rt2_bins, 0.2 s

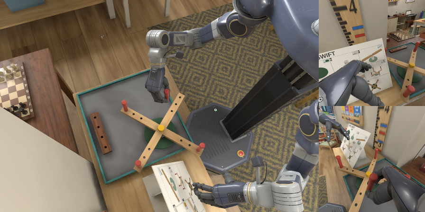R 422 -137 168, -28 40 -87, 82 58 0, 10, tips 15 33 124, 24 59 125, 6 58 126, -10 43 56, -22 42 51. L 419 221 209, 0 -47 -88, -100 0 0, 96, tips 15 12 123, 21 -106 124, 4 -106 125, -13 -107 122, -28 -104 102. Base. Camera 634 192 985, -19 -34 -92, -91 40 4

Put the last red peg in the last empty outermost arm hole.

0 96 122 121 128 128 152 255 128 128 128 128 128 128 128 128 128 128 128 128 128 128 128 128 128 128 128 128 128 0 128 128 128 128 128 128 128 128 128 128 128 128 128 128 128 128 128 128
